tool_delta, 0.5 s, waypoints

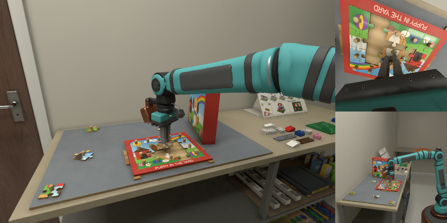R -6 329 640, 0 100 0, -63 0 -78, 10. Camera 400, 0 31 95, 100 -1 0

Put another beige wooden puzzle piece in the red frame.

R509503525500500510490
